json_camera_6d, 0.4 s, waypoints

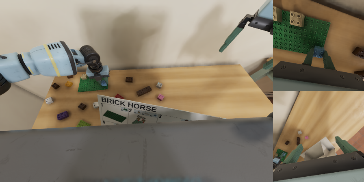R 324 -107 288, 0 49 87, 80 53 -30, 110. L -210 -57 619, 1 49 87, 99 -11 5, 31. Base. Head -3 60. Camera 549, 0 -50 -87
{"right": {"position": [0.324, -0.107, 0.288], "rotation": [0.605, -0.692, 0.393, 0.796, 0.527, -0.297], "gripper": 0.110}, "left": {"position": [-0.210, -0.057, 0.619], "rotation": [-0.119, -0.865, 0.487, 0.993, -0.107, 0.053], "gripper": 0.031}, "base": [0.000, 0.000, 0.000], "head": [-0.052, 1.052]}

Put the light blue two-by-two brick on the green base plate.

{"right": {"position": [0.324, -0.107, 0.288], "rotation": [0.605, -0.692, 0.393, 0.796, 0.527, -0.297], "gripper": 0.110}, "left": {"position": [-0.208, -0.055, 0.621], "rotation": [-0.119, -0.865, 0.487, 0.993, -0.107, 0.052], "gripper": 0.000}, "base": [0.000, 0.000, 0.000], "head": [-0.052, 1.052]}
